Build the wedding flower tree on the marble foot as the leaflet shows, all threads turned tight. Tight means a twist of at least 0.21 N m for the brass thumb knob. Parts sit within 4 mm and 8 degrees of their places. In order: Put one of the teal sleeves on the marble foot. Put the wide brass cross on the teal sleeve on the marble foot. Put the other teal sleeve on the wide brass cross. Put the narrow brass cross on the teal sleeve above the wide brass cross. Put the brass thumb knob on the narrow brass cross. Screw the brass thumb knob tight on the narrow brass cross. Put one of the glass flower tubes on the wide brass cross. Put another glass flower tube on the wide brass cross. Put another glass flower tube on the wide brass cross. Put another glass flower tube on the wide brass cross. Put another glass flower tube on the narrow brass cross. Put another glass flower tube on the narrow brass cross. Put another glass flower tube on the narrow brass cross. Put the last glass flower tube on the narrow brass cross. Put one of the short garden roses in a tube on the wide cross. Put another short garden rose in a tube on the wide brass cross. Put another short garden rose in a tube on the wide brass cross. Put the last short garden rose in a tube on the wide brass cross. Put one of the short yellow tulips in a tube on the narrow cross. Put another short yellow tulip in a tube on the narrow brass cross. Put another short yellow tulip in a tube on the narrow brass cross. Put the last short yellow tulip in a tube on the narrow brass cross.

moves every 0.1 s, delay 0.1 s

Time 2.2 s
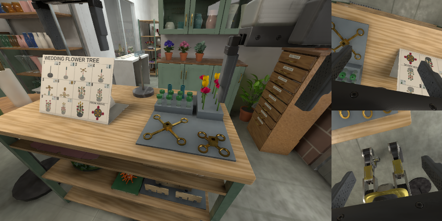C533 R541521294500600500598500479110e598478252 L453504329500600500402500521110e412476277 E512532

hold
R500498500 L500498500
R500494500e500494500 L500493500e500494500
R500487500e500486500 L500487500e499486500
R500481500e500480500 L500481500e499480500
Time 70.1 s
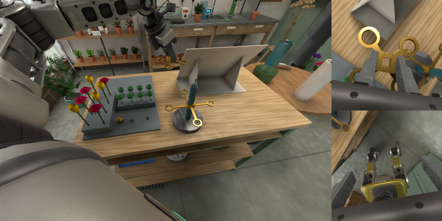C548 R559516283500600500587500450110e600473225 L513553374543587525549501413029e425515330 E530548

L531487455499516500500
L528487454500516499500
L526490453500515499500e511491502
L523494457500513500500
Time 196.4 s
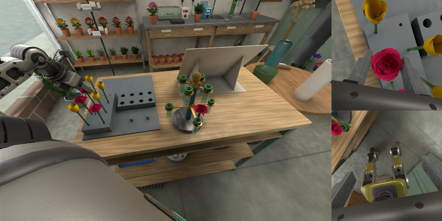C548 R559516283500600500587500450110e600473225 L411585363514590540594500466047e384547272 E530548

hold
L500500500500500500497
hold
L500500500500500500497
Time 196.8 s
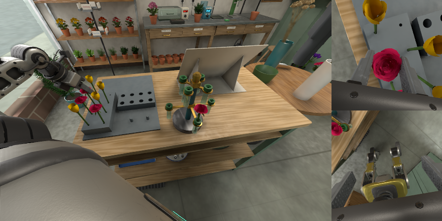C548 R559516283500600500587500450110e600473225 L411586363514590540594500466041e384547272 E530548

hold
L500500500500500500497
hold
hold
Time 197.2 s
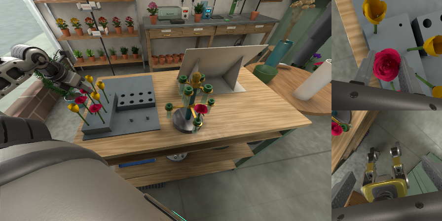C548 R559516283500600500587500450110e600473225 L411586363514590540594500466036e384547272 E530548

hold
L500500500500500500497
L500500500500500500496
L500500500500500500509
L500500500500500500497
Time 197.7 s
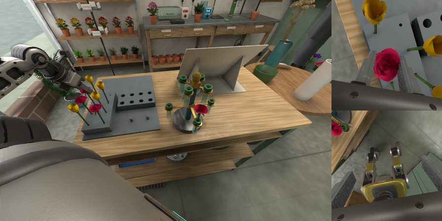C548 R559516283500600500587500450110e600473225 L411586363514590540594500466033e384547272 E530548

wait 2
L500500500500500500496
L500500500500500500509
L500500500500500500497
L500500500500500500496
L500500500500500500509
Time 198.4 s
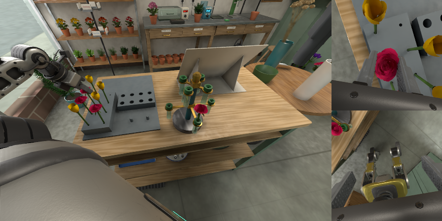C548 R559516283500600500587500450110e600473225 L411586363514590540594500466030e384547272 E530548

L500500500500500500497
L500500500500500500496
L500500500500500500509
hold
L500500500500500500497
L500500500500500500509
